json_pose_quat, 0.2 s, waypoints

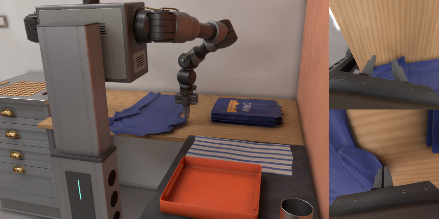R 464 -243 41, 1 2 -100, 3 -100 -2, 3. L 450 249 133, 0 0 -100, 90 -43 0, 44. Base. Camera -1057 -637 628, 90 30 -33, 31 -95 -4
{"right": {"position": [0.464, -0.243, 0.041], "rotation": [0.011, -1.000, -0.015, -0.004], "gripper": 0.003}, "left": {"position": [0.450, 0.249, 0.133], "rotation": [0.001, 0.844, 0.536, 0.001], "gripper": 0.044}, "base": [0.000, 0.000, 0.000]}

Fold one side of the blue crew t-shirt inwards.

{"right": {"position": [0.463, -0.237, 0.067], "rotation": [0.010, -1.000, -0.016, -0.002], "gripper": 0.002}, "left": {"position": [0.450, 0.250, 0.132]}}
